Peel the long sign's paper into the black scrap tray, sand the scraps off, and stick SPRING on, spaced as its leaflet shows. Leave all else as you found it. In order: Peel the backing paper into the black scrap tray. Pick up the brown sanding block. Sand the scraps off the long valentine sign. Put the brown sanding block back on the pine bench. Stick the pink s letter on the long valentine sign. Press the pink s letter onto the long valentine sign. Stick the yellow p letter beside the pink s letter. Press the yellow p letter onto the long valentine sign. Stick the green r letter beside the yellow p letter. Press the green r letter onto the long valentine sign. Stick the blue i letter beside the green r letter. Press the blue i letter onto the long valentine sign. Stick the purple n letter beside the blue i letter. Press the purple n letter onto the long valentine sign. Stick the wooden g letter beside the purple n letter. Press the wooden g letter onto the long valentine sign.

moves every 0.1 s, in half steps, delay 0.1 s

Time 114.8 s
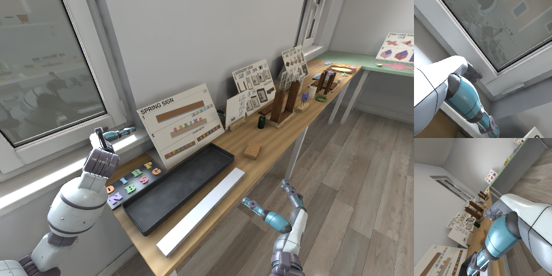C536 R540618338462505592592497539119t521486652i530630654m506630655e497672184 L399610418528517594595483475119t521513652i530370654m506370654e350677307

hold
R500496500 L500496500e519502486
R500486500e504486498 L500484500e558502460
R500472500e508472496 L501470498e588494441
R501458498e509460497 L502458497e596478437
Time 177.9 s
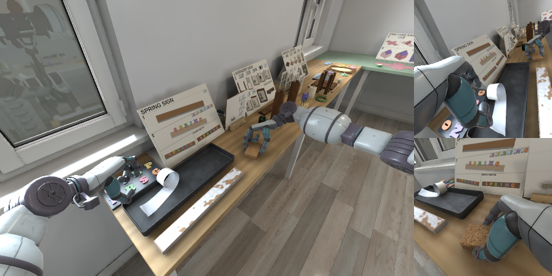C536 R553651430468574441411499546037t521518653i521595655m509556578e656601360 L438618351535590527495531405028t524475635i524408636m509446593e423580198

L508518510486476478500t495510515i497492514
L509520511484474477500t498509514i498491514
L509520511484474477500t501511510e499498509
L509518511484474477500i500493504
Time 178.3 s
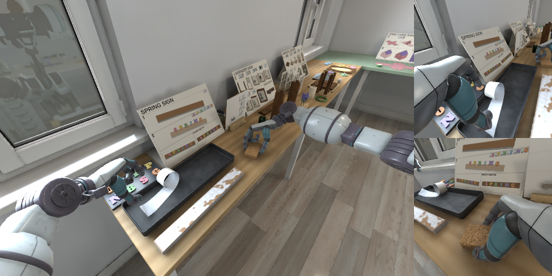C536 R553651431468574441411499546037t521518653i521595654m509556578e656601360 L440621353544586524515519403048t521488652i521395653m509446593e424581200

L510520509484474477500t502505501
L510522509484474477500t502502500
L510522509484474477500
L511524512484474477500t498501500
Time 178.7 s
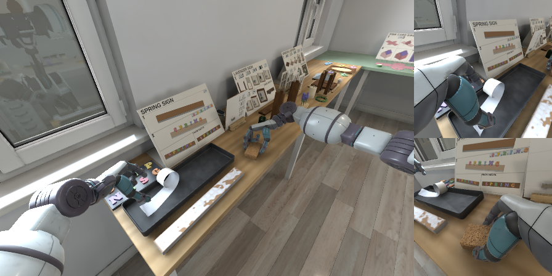C536 R553651430468574441411499546037t521518653i521595654m509556578e656601360 L443625355554581524535504406054t523493653i521392654m509446593e424582202

L511528512484474477500t498500500
L513534513484474477500
L514540515485476480500
L518548517488482485500
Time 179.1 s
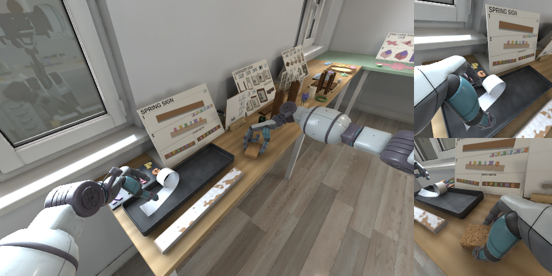C536 R553651430468574441411499546037t521518653i521595654m509556578e656601360 L446632358563574525551486415055t522493653i521392654m509446593e426587206

L518554520492488490500
L523554523
L525548524
L531530528e511518527
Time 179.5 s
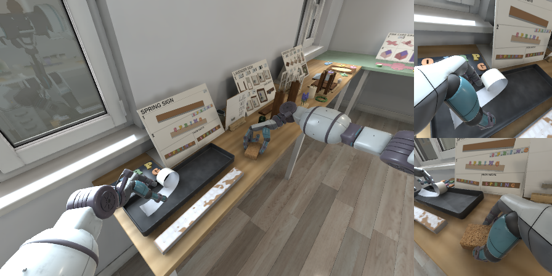C536 R553651431468574441411499546037t521518653i521595654m509556578e656601360 L450642362565571526554480418055t522493653i521392654m509446593e430593210

L535514531
L538502533
L541502532
L546500539
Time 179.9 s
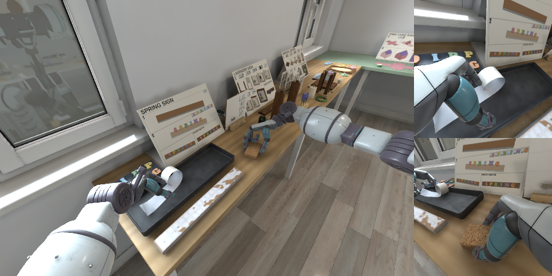C536 R553651431468574441411499546037t521518653i521595654m509556578e656601360 L458644369565572526554481418055t522493653i521392654m509446593e432596217

L549500542
L555502547
L557500548
L557500548e521518551
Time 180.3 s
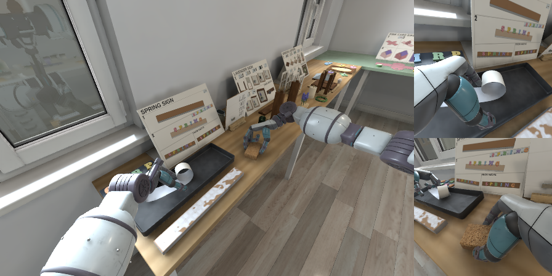C536 R553651431468574441411499546037t521518653i521595654m509556578e656601360 L469644378565572526554481418055t522493653i521392654m509446593e436601226

L555500547e521514551
L557500548e523516552
L557502548
L557500548
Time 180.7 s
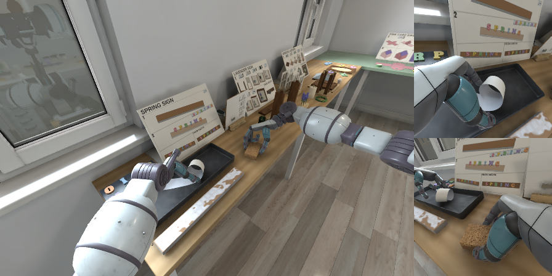C536 R553651430468574441411499546037t521518653i521595654m509556578e656601360 L480644388565572526554481418055t522493653i521392654m509446593e441604237

L557498548
L557500548
L556500545
L552494540e526506547
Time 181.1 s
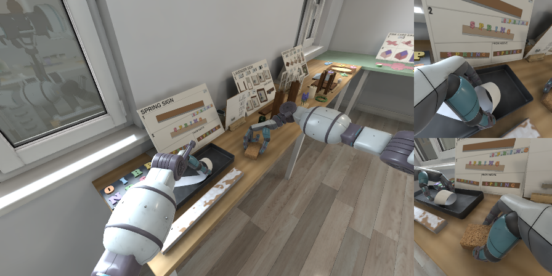C536 R553651431468574441411499546037t521518653i521595654m509556578e656601360 L492644397565572526554481418055t522493653i521392654m509446593e448608247

L546484529
L523464501
L501450474
L487446465
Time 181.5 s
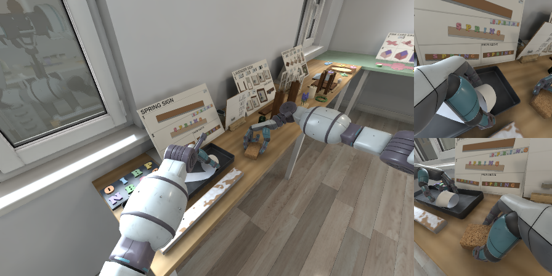C536 R553651431468574441411499546037t522518653i521595654m509556578e656601360 L497638399564572526555481418055t522493653i521392654m509446593e449607250

L491458470
L497476483
hold
hold
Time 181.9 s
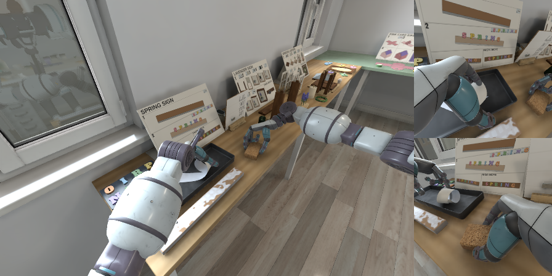C536 R553651430468574441411499546037t521518653i521595654m509556578e656601360 L496632394564572526555481418055t522493653i521392654m509446593e446606247

hold
hold
hold
hold
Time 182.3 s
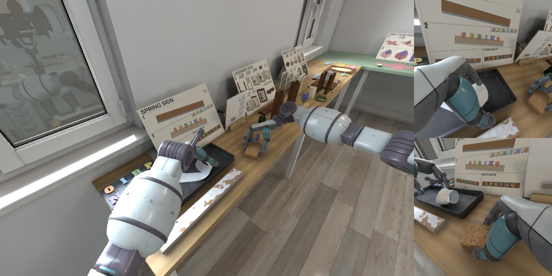C536 R553651430468574441411499546037t521518653i521595654m509556578e656601360 L496632395564572526554481418055t522493653i521392654m509446593e446606247

hold
hold
hold
hold
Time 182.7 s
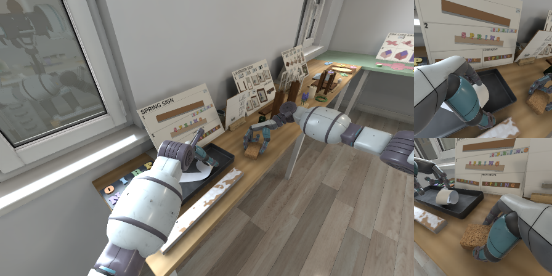C536 R553651431468574441411499546037t521518653i521595654m509556578e656601360 L496632395564572526554481418055t522493653i521392654m509446593e446606247

hold
hold
Rt501517498i502484498m500500501 L492484490
Rt502529494i504473494m500499502 L485470476
Rt503540490i506462490m500500502 L483476443501496506500e471488449
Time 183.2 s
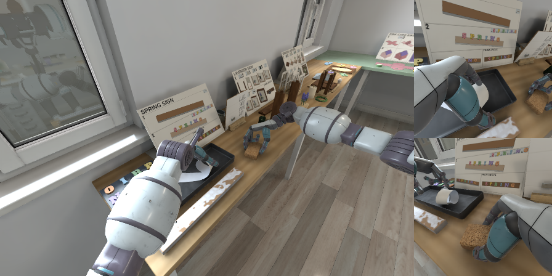C536 R553651431468574441411499546036t522519653i521595654m509556579e656601360 L495629393564572526554481418055t522493653i521391654m509446593e444605245

Rm500500501 L487498409499492512500
Rt503540489i506461489m500501499 L493514389500490514500
L495520386501490513500
L495526386501492513500
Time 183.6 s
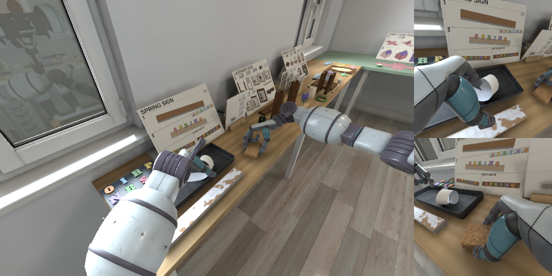C536 R553651430468574441411499546035t522520653i521595654m509556579e656601360 L492630372556577531561487422055t522493653i521391654m509446593e440606226

L495528390500492514500e492498393
L496534403501492513500e497496404
L498546421500494510500
L496558452
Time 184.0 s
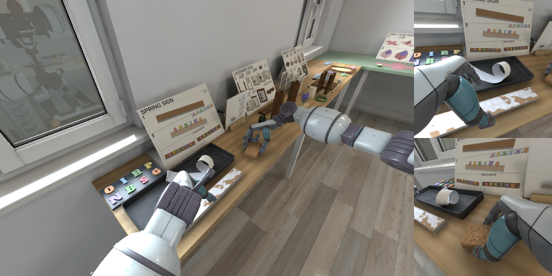C536 R553651430468574441411499546035t522520653i521595654m509556579e656601360 L491637353547581535567494426055t522493653i521391654m509446593e440606206

R500498500 L496562481
R499484502 L498554496499500502500
R500468500 L501544498
R497450493500502500500 L503530499
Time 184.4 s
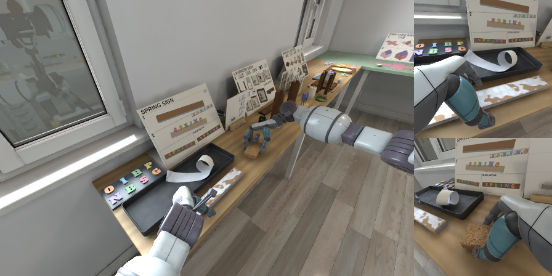C536 R553647431468574441411499546035t522520653i521595654m509556579e657600360 L490648350545582535567494426055t522493653i521391654m509446593e443608202

R490444479500504500500 L502522497
R475454452500510500500 L506510494
R459472424500514500500 L509504490
R452486407500518500500e556506460 L512500489e499498494
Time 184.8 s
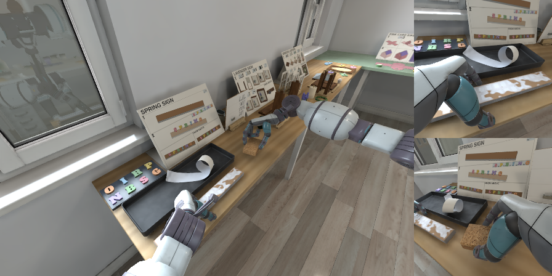C536 R548639422465575443414500552035t522520653i521595654m509556579e665599356 L491651349546582535567494426055t522493653i521391654m509446593e445610201

R448486405499520502500e552502463 L512498489
R448488405499520502500 L511500491
R450492406499518502500 L511502491
R457504418499516502500 Li500500501
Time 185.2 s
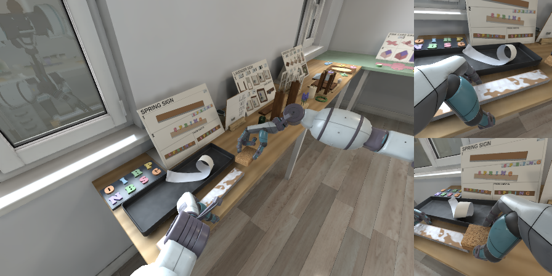C536 R537636402458575448422500563035t522520653i521595654m509556579e674600349 L494651347545582535567494426055t522493653i521391654m509446593e445610199

R464518435499512502500 L501498498
R480532462499508502500 L497494501
R491540484 L493484503t500498500i500501500
R499538497 L490462500t500495500i500504500
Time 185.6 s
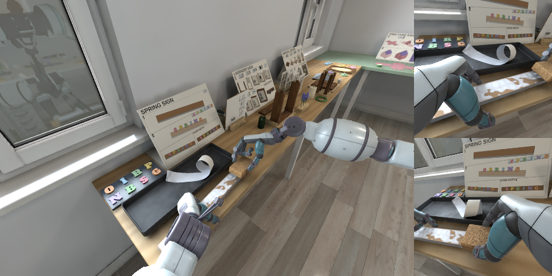C536 R532642393454574451426500568035t522520653i521595654m509556579e675603345 L493650347545582535567494426055t522493653i521391655m509446593e444609199

R500530500 L486444495t500493497i500507496
R500518500 L470434491502502501500t501490490i501510491
R501516498 L451438491503506502500t502489482i502510486e456446483
L425446493505508503500t502491483i503509484e447430471
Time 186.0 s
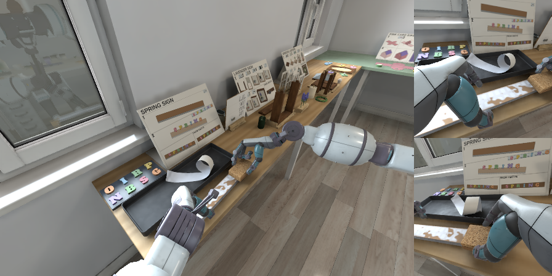C536 R532644393453574451426498568035t522520653i521595654m509556579e675604344 L488637345545582536566496425037t523481644i522403646m509446593e438602198

L405454494507510504500t501496490i502508489e447422464
L394460493509512504500t500496496i501503494e450420459
L394458493511512505500t500498499i500499501e455420460
L394460493510512507500t501493498i501503499m500500498
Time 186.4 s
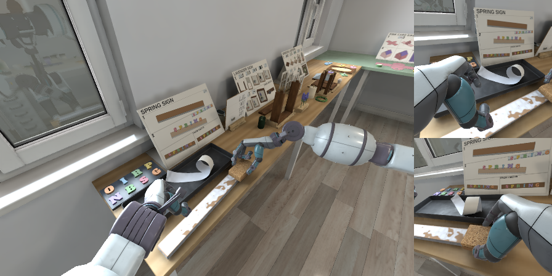C536 R532644393453574451426498568035t523520653i521595654m509556579e675605344 L468629343545581537560503420027t524475634i525409635m509446593e428586190

L394458493510512507500t500502500i500502500m499500500
L394460493508512506500t500499500
L396460493509512504500m500500501
Rt501539489 L411466496508510503500
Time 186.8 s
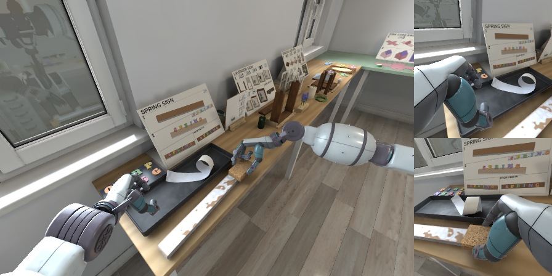C536 R532644393453574451426498568035t523520653i521595654m509556579e675605344 L447620342545581538552511415025t524473633i525411635m508446593e422571184

L430474496507506504500
L461486500503504502500
L484496502
hold
